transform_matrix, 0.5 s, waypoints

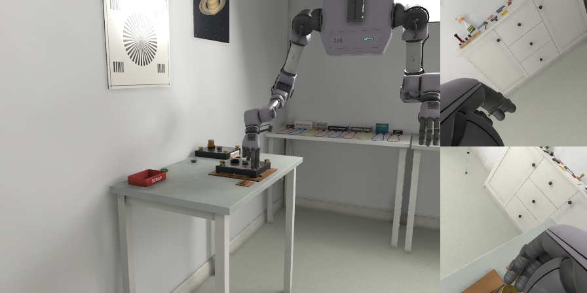R 330 -348 60, 0 -2 -100, 94 35 -1, 25, tips 15 27 125, 22 66 125, 5 67 126, -11 40 66, -27 37 59. L 310 280 215, 0 0 -100, -100 0 0, 96, tips 15 12 123, 26 -105 124, 5 -107 125, -16 -106 122, -40 -102 103. Base. Camera 1770 181 434, -88 -43 -19, -43 90 0
right matrix: -0.345 0.938 -0.001 0.330 0.938 0.345 -0.021 -0.348 -0.019 -0.008 -1.000 0.060; gripper: 0.025; thumb: 0.015 0.027 0.125; index: 0.022 0.066 0.125; middle: 0.005 0.067 0.126; ring: -0.011 0.040 0.066; little: -0.027 0.037 0.059
left matrix: 0.000 -1.000 0.000 0.310 -1.000 0.000 -0.001 0.280 0.001 0.000 -1.000 0.215; gripper: 0.096; thumb: 0.015 0.012 0.123; index: 0.026 -0.105 0.124; middle: 0.005 -0.107 0.125; ring: -0.016 -0.106 0.122; little: -0.040 -0.102 0.103
base: 0.000 0.000 0.000

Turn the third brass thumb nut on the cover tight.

right matrix: -0.996 0.093 0.000 0.329 0.093 0.996 -0.003 -0.349 0.000 -0.003 -1.000 0.062; index: 0.022 0.067 0.125
left matrix: 0.000 -1.000 0.000 0.310 -1.000 0.000 0.000 0.280 0.000 0.000 -1.000 0.215
